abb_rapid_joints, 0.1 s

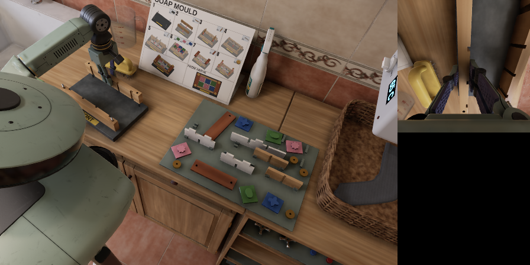R joints -95 106 73 103 70 102 79, 576 306 92, 0 -1 -100, -100 2 0, 20. Torso joints 602. Base. Camera 71 -371 911, 50 27 -82, 56 -82 7
MoveAbsJ [-95.4,105.8,73.0,102.6,70.2,102.2,79.2], vmax, fine, tool0;
g_MoveTo 19.6;
Set_torso [602.4];
Set_base [0.0,0.0,0.0];

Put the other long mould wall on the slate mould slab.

MoveAbsJ [-95.5,105.4,73.4,103.1,70.6,101.8,78.9], vmax, fine, tool0;
g_MoveTo 0.0;
